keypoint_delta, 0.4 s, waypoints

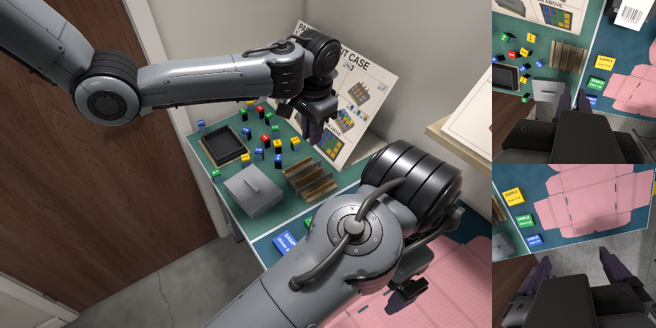R 121 459 174, 0 100 0, 43 0 -90, 94. L 86 513 514, -1 100 0, 52 0 -85, 14. Base. Camera 739, -10 75 65, 99 13 0

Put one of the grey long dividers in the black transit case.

R500500500501500500501500500 L500500500501499500501499500 B512584468
